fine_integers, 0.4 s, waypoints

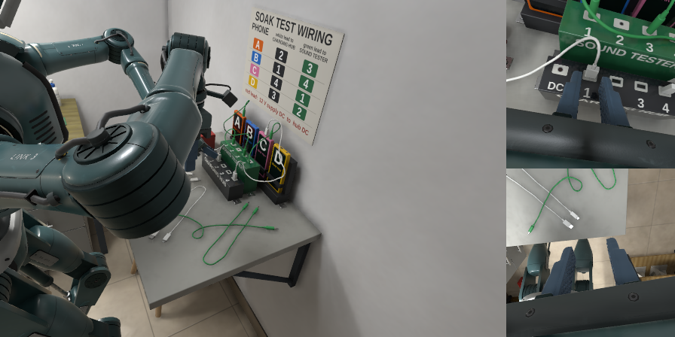R 364 -207 278, -4 0 -100, 12 -99 0, 40. L 562 74 94, 77 0 -64, 1 -100 0, 23. Base. Camera 192 -689 606, 49 68 -55, 85 -51 14
36432,-20725,27805,31327,1960,-591,3972,56248,7391,9419,-28456,-87,-13278,2272,0,0,0

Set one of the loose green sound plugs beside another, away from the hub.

42146,-19156,21653,30656,-8336,-2984,3972,48754,10741,16181,-29657,985,-11081,1209,-45,-24,-2
